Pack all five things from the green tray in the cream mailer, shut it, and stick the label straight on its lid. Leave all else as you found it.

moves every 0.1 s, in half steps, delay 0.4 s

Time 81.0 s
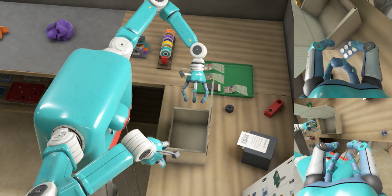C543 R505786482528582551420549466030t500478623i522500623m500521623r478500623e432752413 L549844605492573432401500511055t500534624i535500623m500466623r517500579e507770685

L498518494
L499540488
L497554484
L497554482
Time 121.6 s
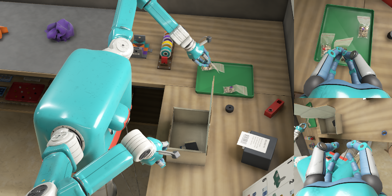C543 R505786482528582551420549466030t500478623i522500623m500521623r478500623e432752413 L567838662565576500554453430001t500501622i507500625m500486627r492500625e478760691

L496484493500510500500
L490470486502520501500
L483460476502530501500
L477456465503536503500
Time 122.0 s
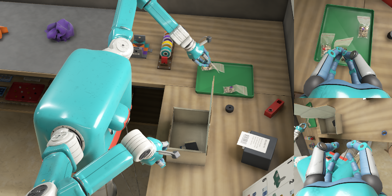C543 R505786482528582551420549466030t500478623i522500623m500521623r478500623e432752413 L567838662565576500554453430001t500500622i507500625m500486627r492500625e478760691

L476456459503538503500
L473458456505538503500
L472460452505538503500
L472462448503540503500
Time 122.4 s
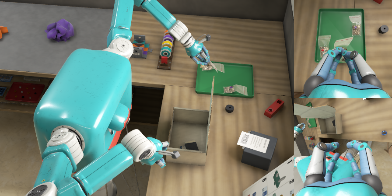C543 R505786482528582551420549466030t500478623i522500623m500521623r478500623e432752414 L564831656563577489539455420001t500501622i507500625m500486627r492500625e473756690

L474466445503540503500
L471468442503540503500
L470468438503538503500
L471472436505538503500
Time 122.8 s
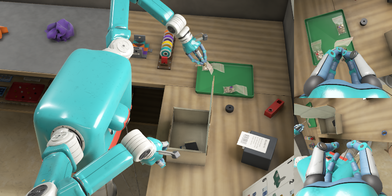C543 R505786482528582551420549466030t500478623i522500623m500521623r478500623e432752414 L558823646556579474516459410001t500501622i507500625m500486627r493500625e468754689

L471476429505540503500
L472480425503540503500
L471484421504538505500
L472490417504538505500
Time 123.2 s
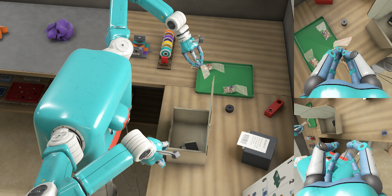C543 R505786482528582551420549466030t500478623i522500623m500521623r478500623e432752414 L552817633545581462491462408001t500501622i507500625m500486627r493500625e468755690

L473498412505538503500
L473508408505538503500
L476520403503538503500
L479532400503538503500e619532466
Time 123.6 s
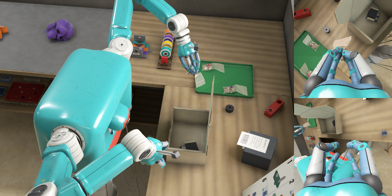C543 R505786482528582551420549466030t500478623i522500623m500521623r478500623e432752413 L545814615531583454466464413001t500501622i507500625m500486627r493500625e478757690

L482546403503536503500
L486556408503534503500
L491570417503530503500
L495578424502528501500
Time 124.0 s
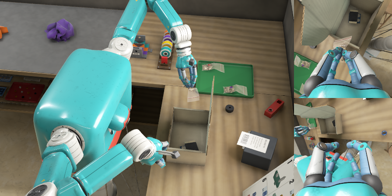C543 R505786482528582551420549466030t500478623i522500623m500521623r478500623e432752413 L540818595515585450443466425001t500501622i507500625m500486627r493500625e501763686

L498584436502524501500
L500586448502520501500e558556442
L500576465502516501500
L500562477502512501500
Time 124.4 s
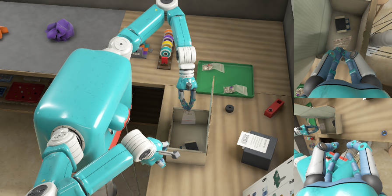C543 R505786482528582551420549466030t500478623i522500623m500521623r478500623e431752414 L538833576501587451428467439001t500501622i507500625m500486627r493500625e524774673

L499546488502508499500
L498532494500506500500
L499516496
L499504498500500500500
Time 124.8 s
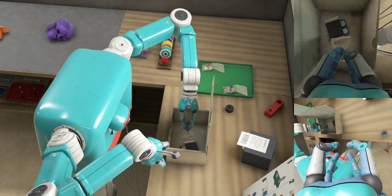C543 R505786482528582551420549466030t500478623i522500623m500521623r478500623e432752413 L538850568494588453421467448001t500501622i507500625m500486627r492500625e533785663

hold
hold
hold
hold
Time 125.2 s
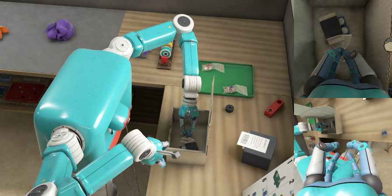C543 R505786482528582551420549466030t500478623i522500623m500521623r478500623e432752413 L538855567493588453420467450001t500501622i507500625m500486627r492500625e534788661

hold
hold
hold
hold
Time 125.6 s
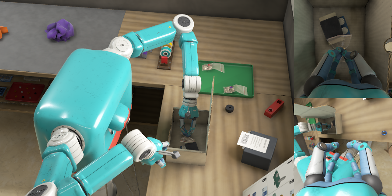C543 R505786482528582551420549466030t500478623i522500623m500521623r478500623e432752413 L538855567493588453420467450001t500501622i507500625m500486626r492500625e534788661

hold
hold
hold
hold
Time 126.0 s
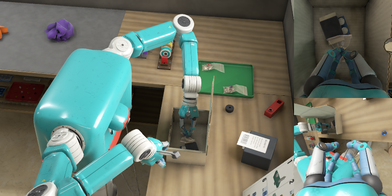C543 R505786482528582551420549466030t500478623i522500623m500521623r478500623e432752413 L538855567493588453420467450001t500500622i507500625m500486627r493500625e534788661

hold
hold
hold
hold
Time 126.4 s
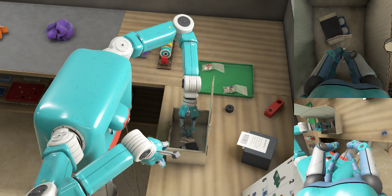C543 R505786482528582551420549466030t500478623i522500623m500521623r478500623e432752413 L538855567493588453420467450001t500500621i507500625m500486627r492500625e534788661

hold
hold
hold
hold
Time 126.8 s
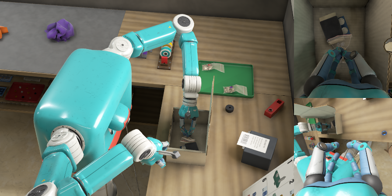C543 R505786482528582551420549466030t500478623i522500623m500521623r478500623e432752413 L538855567493588453420467450001t500500622i507500625m500486627r492500625e534788661

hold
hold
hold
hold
